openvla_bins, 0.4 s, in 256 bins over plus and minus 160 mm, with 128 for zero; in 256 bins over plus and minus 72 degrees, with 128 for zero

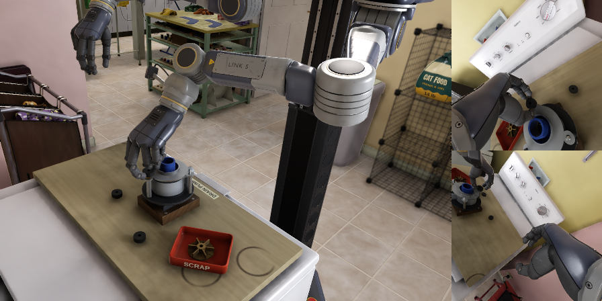R -333 -222 935, -7 87 49, -30 45 -84, 46, tips 15 17 124, 23 77 125, 6 77 125, -10 40 66, -22 39 59. L -165 37 758, -7 86 50, 65 -34 68, 28, tips 15 -26 124, 24 -68 126, 6 -69 125, -10 -40 65, -21 -38 58. Base. Camera 567, 7 -87 -49

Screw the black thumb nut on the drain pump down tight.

128 128 128 128 128 128 122 128 128 128 128 128 128 128 128 128 128 128 128 128 128 128 127 130 130 134 55 86 72 128 128 128 128 128 128 128 128 128 128 127 128 128 127 129 128 128 128
